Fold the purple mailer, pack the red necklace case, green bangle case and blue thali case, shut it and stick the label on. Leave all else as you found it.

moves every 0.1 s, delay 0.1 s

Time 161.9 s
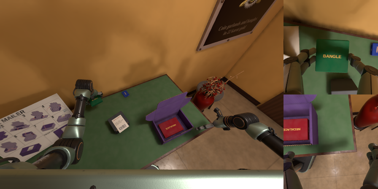C553 R608671317485593534592500540126t500404631i512595633m488595633e628589222 L409665360483595526583500556080t500553646i512455647m488455647e424622267 E500553

L464472484t500491500i500507499m500507499
L477482489i500507500m500507500
L492494496
Lt500492501
Li500507500m500507500
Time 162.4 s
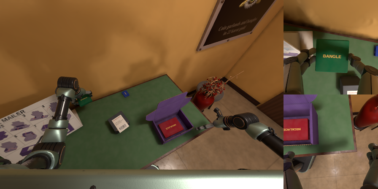C553 R608671317485593534592500540126t500404631i512595633m488595633e629589223 L398656355483595526583500556081t500553645i512455647m488455647e409619263 E500553

hold
Lt500491500
Lt500490500 B500497498
B501490493
L501498499i500508499m500508499 B502479486
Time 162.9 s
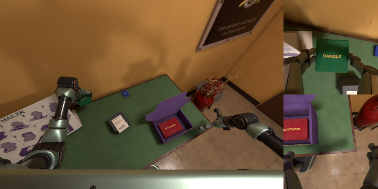C553 R609670317485593534592500540126t500404631i512595633m488595633e630589223 L398656355483595526583500556080t500553646i512455647m488455647e411619263 E500553

R503501499 B503468479
B503458472
B504449466
Lt500492500i500506500m500506500 B504443462
B504438458
